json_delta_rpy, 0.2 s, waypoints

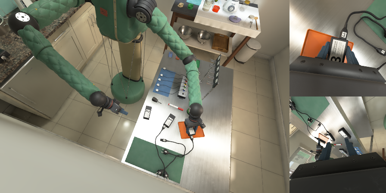R 689 388 216, -22 57 -79, -36 -80 -48, 44. L 568 877 62, 41 28 -87, 56 -83 0, 50. Camera 942 601 1041, -44 -14 -88, -41 91 6

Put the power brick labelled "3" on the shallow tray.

{"right": {"position": {"x": 0.1, "y": 0.1, "z": -0.1}}, "left": {"position": {"x": 0.0, "y": -0.5, "z": -0.3}, "rotation": {"roll": 0.0, "pitch": 0.0, "yaw": 0.1}, "grip": 0.36}}
